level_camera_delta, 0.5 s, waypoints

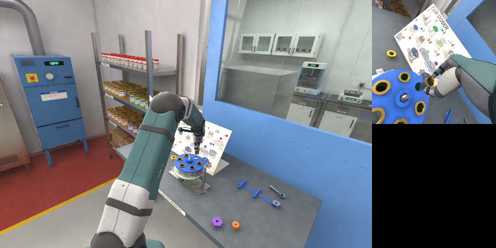R 90 530 879, 0 100 -1, 35 1 94, 17, tips 15 23 124, 15 67 126, 7 45 63. Base. Camera 729, 2 40 92, 100 -5 0

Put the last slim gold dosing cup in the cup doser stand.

R498525502501500500485t501511498i502489498m500500500 B500500500
